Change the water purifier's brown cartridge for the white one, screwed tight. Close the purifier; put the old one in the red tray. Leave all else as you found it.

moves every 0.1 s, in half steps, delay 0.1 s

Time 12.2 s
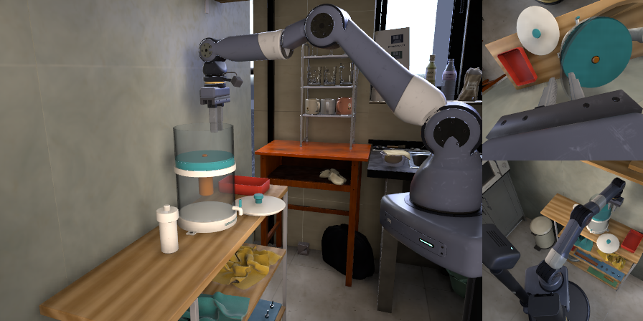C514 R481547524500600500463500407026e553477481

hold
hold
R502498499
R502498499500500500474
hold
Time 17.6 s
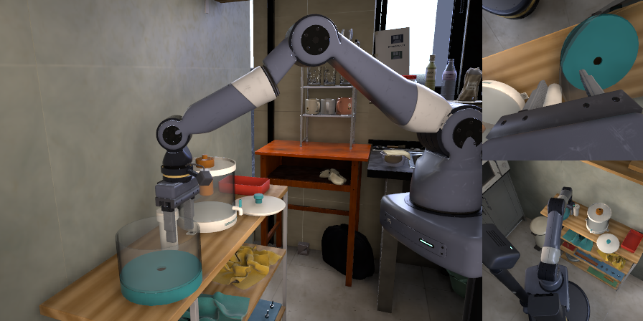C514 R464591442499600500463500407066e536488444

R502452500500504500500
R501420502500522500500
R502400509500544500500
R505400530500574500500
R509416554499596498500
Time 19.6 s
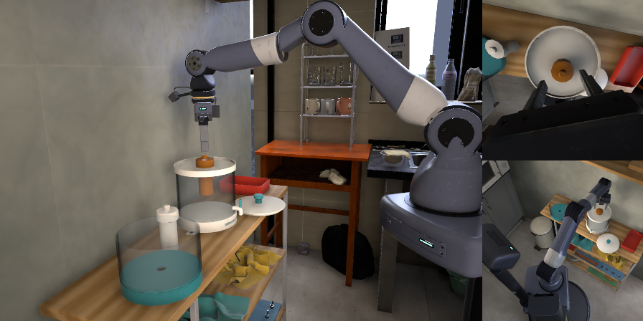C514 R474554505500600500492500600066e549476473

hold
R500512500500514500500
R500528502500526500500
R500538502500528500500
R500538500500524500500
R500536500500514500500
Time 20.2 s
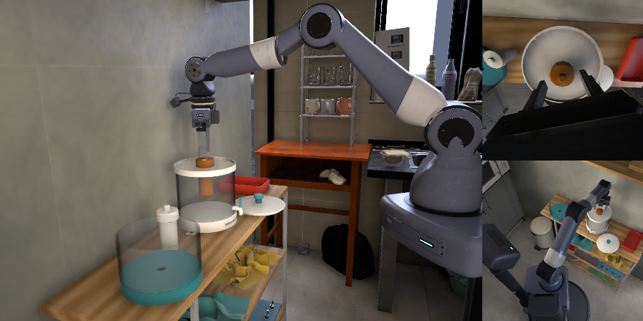C514 R473560505500600500508500600066e548479473

R502528499
R502514499
hold
hold
R502498500
R502498500500500500460
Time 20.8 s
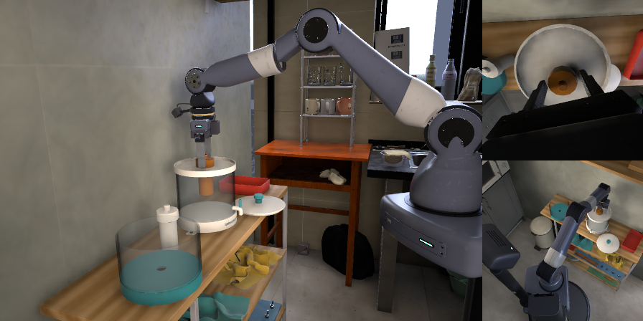C514 R473565505500600500512500599066e547480474

R502498500500500500460
R502498499500500500460
R502498499500500500460
R504498501500500500490
R504498501500500500490
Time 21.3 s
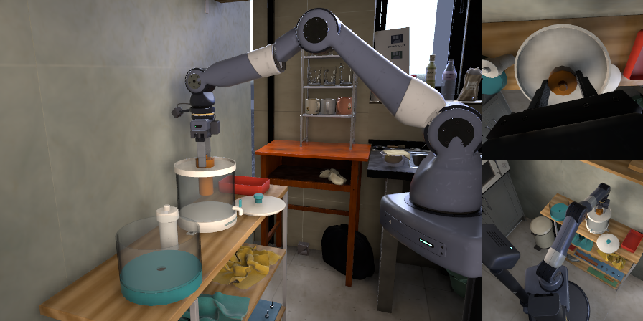C514 R473565505500600500512500599052e547480474

R504498501500496500490
R502498500500480500500
R502498500500458500500
R502498500500426502500
R502498500500402502500
R502498500500392500500
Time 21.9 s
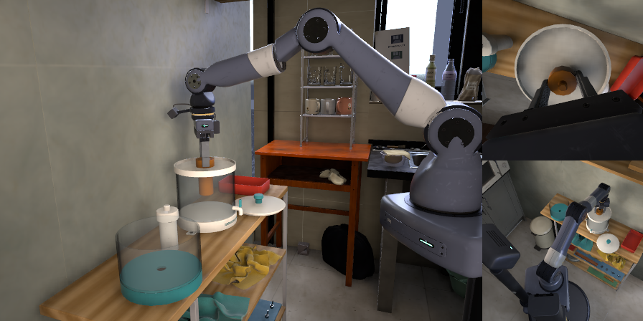C514 R473565505500600500472500596052e547480474

R502498500500388500500
R502498500500388500500
R501498502500390502500
R501498502500390502500
R501498502501388502500
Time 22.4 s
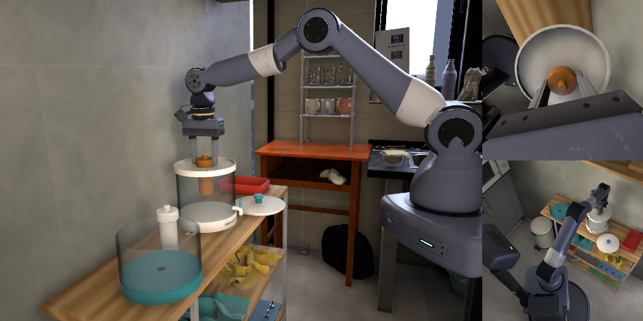C514 R473565505500600499403501526052e547480474

R501498502501388502500
R501498502501388502500
R501498502500388502500
R501498502500390502500
R501498502500388502500
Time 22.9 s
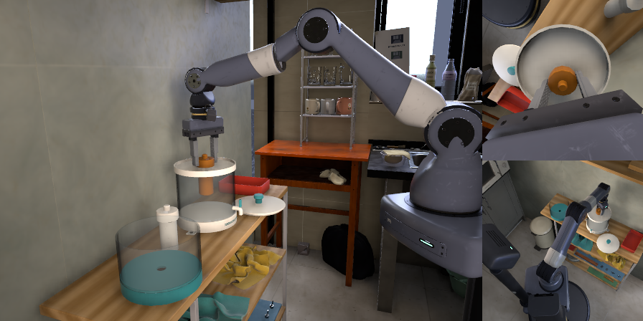C514 R473565505501600500437501423052e547480474

R501498502500388502500
R500498502500390502500
R500498502500390502500
R500498500498390501500
R500498500498390501500
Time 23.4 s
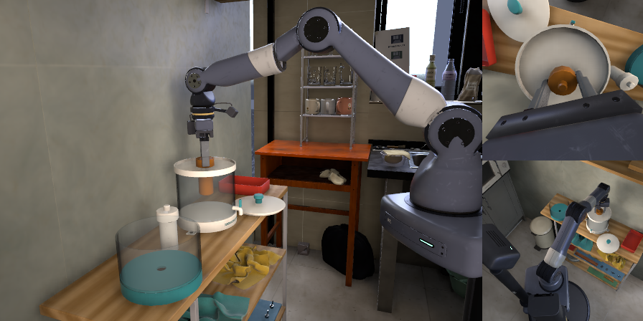C514 R473565505501600501525501403052e547480473

R500498500498388501500
R502498500498388500500
R502498500498388500500
R502498500500390500500
R502498500500388500500
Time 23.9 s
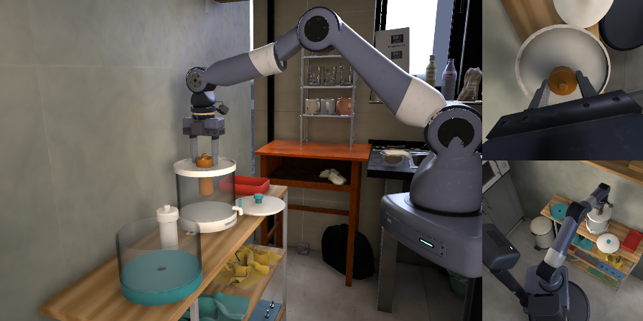C514 R473565505500600500596500472052e547480474

R502498500500388500500
R502498500500388500500
R502498500500394500500
R502498500500410500500
R502498500500432500500
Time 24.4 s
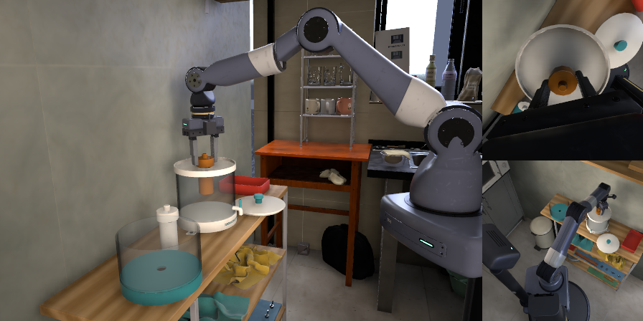C514 R473565505500600500575500566052e547480474

R502498500500464500500
hold
hold
R502498500500500500514
R502498500500500500511
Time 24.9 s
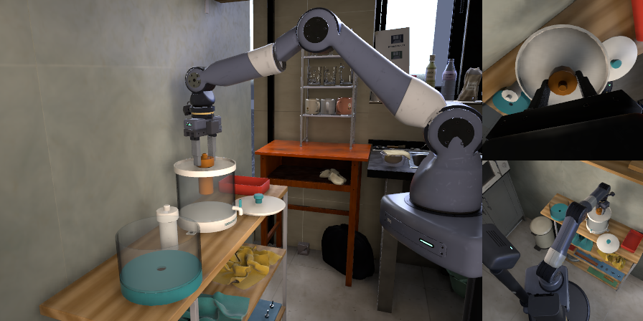C514 R473565505500600500558500581052e547480474

hold
hold
R502498499500504500500
R502498499500530500500
R502498499500560500500
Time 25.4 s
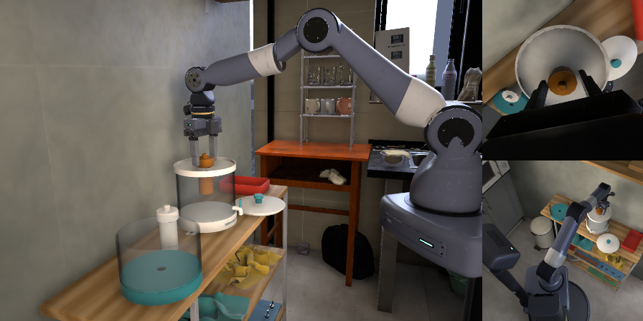C514 R473565505501600500561500579063e547480474

R502500499500584500500
R502500500500602500500
R502498500500610500500
R502498500500610500500
R502498499500612500500
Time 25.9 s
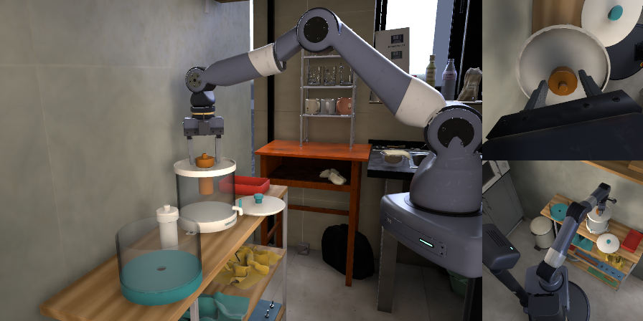C514 R473565505500600499600500504063e547480474

R502498499500610500500
R502498500500612500500
R500498500500612498500
R500498500500612498500
R502498499500610500500
